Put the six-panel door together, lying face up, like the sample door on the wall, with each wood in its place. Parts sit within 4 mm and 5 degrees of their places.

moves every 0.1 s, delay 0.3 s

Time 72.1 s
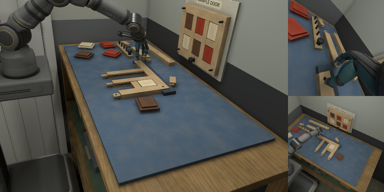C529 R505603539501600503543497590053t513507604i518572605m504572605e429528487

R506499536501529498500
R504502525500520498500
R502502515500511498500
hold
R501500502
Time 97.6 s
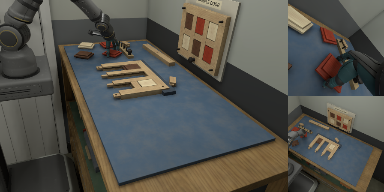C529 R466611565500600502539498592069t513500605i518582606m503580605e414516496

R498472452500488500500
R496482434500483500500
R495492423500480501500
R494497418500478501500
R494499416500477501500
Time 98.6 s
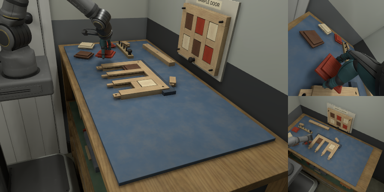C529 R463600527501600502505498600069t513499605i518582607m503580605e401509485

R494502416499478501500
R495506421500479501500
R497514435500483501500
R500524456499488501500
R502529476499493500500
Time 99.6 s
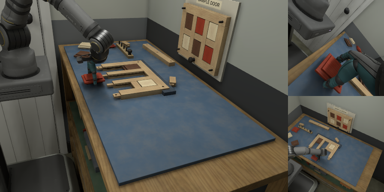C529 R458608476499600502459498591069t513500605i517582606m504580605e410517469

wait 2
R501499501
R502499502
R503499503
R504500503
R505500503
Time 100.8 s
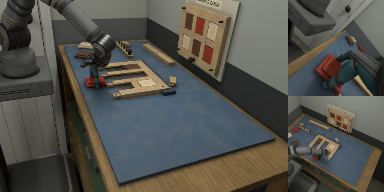C529 R460611478500600501459499591069t513500605i517582606m504580605e413519468

hold
hold
R502500501t500510501i500496501m500494500
R503500502t500503500i500499500m500498500
R504500502t500499500i500501500m500501500
Rt500499500
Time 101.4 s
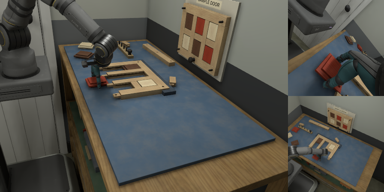C529 R462611478499600501459499591069t513500605i517582606m504580605e414519468

R497499498502500501500t500499500i500502499m500503500
R490497494505500503500t500499500i500503499m500503500
R481495489509501504500t500497500i500505498m500504500
R474493486512501506500t500497500i500507497m500503500
R470493484513501506500t500496500i500506498m500505500
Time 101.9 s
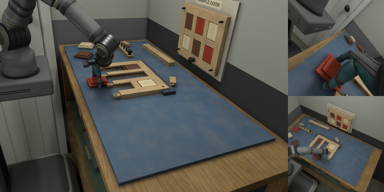C529 R462611478499600502459498591073t513497605i517583606m504582605e414520468

R469494486512501506500
R472496496t500498499i500503499
R477497509505500503500t500498500i500502500
R482499521
R488500528t500499500
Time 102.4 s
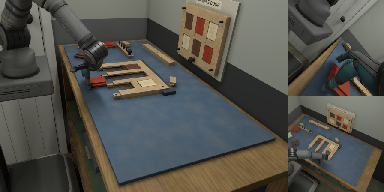C529 R451609474493598518460481590081t513492604i517586605m504588606e411519464

R496500527
R505500523
R517500519
R529500519
R540500521
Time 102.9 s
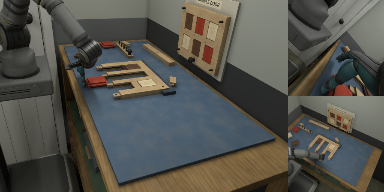C529 R446608482491597521461477589081t513490604i517588605m504588606e408516466

R547500523
R551500524
R552500525
R552500526
R552500526t499500500
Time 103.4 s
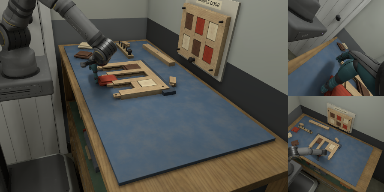C529 R457609489490597521461477589081t513491604i517588605m504588606e414520466

R552500526
R549500524
R541500520
R531500515
R519500509
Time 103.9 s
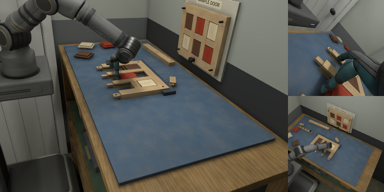C529 R478608498490597521461477589081t513490604i517588605m504588606e427531468

hold
hold
hold
hold
R497490499t498503501i500495501m500498500
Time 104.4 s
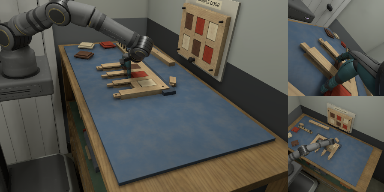C529 R490609504490597521461477589081t514491604i517588605m504588606e435541471

R495481497500502500500t498508501i500489501m500492500
R504475495499512499500t499512501i500486501m500489500
R516477493498523499500t500512500i500489500m500489500
R530485492496535499500t500510500i500490500m500489500
R537493491496542500500t500509500i500490500m500488500
R541498492496546500500t500512500i500490500m500488500
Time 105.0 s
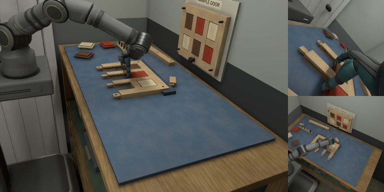C529 R489604503492597521464478590070t513498605i517578606m504582606e433537471

R543500491496548500500i500496500m500493500
R543501491496548500500t500503500i500496500m500494500
R544501491496548501500t500503500
R544502491496548501500t500502499i500496499m500498499
R544502492496548502500t500502500i501500500m500499500
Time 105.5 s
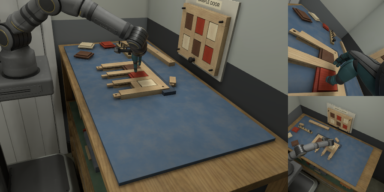C529 R503601499502599517516483597038t513514605i517563606m504565606e428532470

R544502492496549502500t500501500
R544502492497549502500
R545502492497549503500
R544502492498547503500
R542500493498544502500
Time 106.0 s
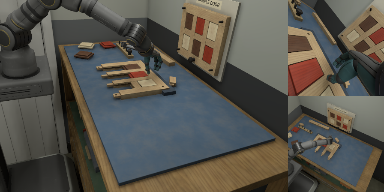C529 R521602495507599508573490567033t513516605i518561606m504562605e428529476

R537500495498538501500
R528501497498529501500
R520504499499520501500
R511504500499512500500
hold
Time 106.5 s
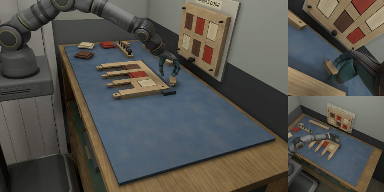C529 R537603490505600502599495511033t513517605i518562606m504562606e434536492

hold
hold
hold
hold
hold
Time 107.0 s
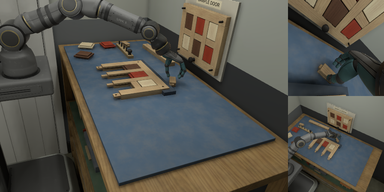C529 R542604490504600500600496493033t513517605i518562606m504562606e438542497

R500499499
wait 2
R499508499
R498515499
R498520499
R499518500500501500500
R500513500
R500507500
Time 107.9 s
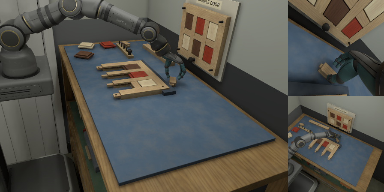C529 R542606489504600500600496493033t513517605i518562606m504562606e438542497

hold
hold
hold
Rt500506500i500494500m500494500
hold
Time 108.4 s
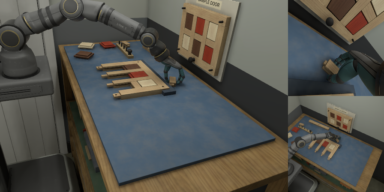C529 R542611489504600499600496492033t513517605i518562606m504562606e438544498

Rt500506500i500493500m500494500
Rt500505500i500493500m500494500
Rt499500500i500493500m500494500
Rt500503499i499497499m500499499
Rt500509498i499495498m500499499
Rt501516496i499493497m500498498
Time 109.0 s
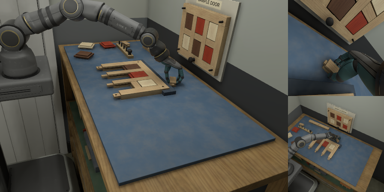C529 R542611489504600499600496492022t513522605i518556606m504556606e438544498

Rt502516495i500491497m500497498
Ri500490497m500495498
Rm500494498
Rt501514496
hold
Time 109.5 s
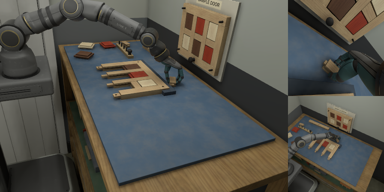C529 R542611489504600499600496492019t513523605i518554606m504555605e438544498

hold
R500487500
R498475500500502500500
R489467498500511500500
R477469497500522500500
R465479495500534500500
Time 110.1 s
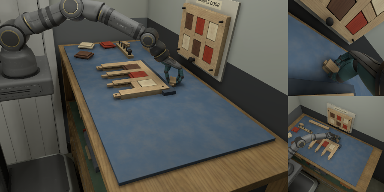C529 R542610489504600499600496492018t513524604i518553606m504554605e438544498

R457488493500542500500e469487554
R453494492500547500500e470498557
R452496491500549500500e473508554
R452496491499549500500
R451497491499549500500
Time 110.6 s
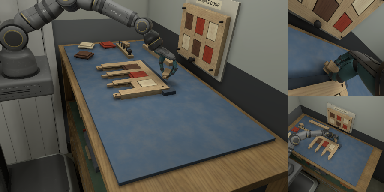C529 R533601489504600499593496463017t513524604i518553605m503554605e431536509

R451498492499549500500
R451499492499550500500
R451499492499550500500
R451500491499550501500
R451500492499549501500
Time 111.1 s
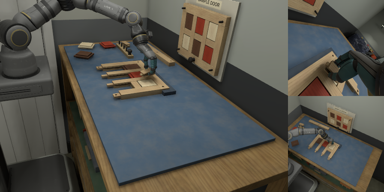C529 R513600486502600497550497414017t513524604i518553605m503554605e422539527

R451500492499549501500
R451500492499549501500
R451500492500549501500
R451500491500549501500e505506499
R452500491500549501500
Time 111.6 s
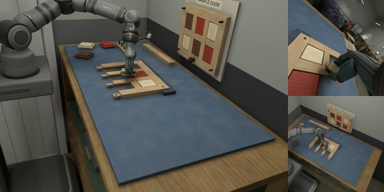C529 R494600483500600496486496401017t513524604i518553605m503554605e420544533

R453502492500548501500
R457506493500545501500
R468516495500535501500
R480526498500524501500
R492529500
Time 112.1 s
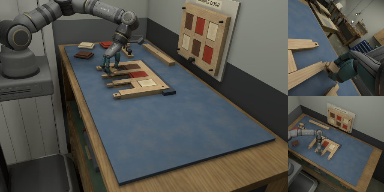C529 R475600481498600497428496431017t513524604i518553605m503554605e421545532

R498526501t503514496
R501517500
R501509500
hold
hold
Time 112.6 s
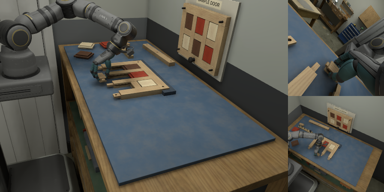C529 R466607480496600498409496458017t513524604i518553605m503554605e423549532

hold
R501500498500501500500
R502499496500502500500
R504499497
R506500499
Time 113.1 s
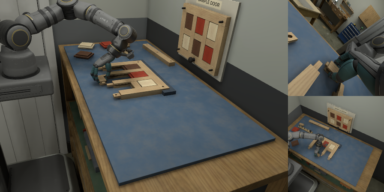C529 R466610480496600498409495459018t514524604i518553605m503554605e424549532

R506500502t501514496
R507500503
R507500503
R507500503
R507500503
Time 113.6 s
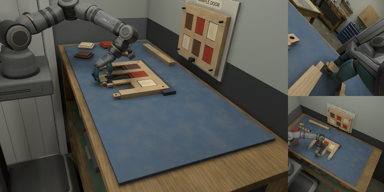C529 R467610480496600498408495460017t514524604i518553605m503554605e425550530

R507500503
R507500503
R507500503
R507500503
R506500503
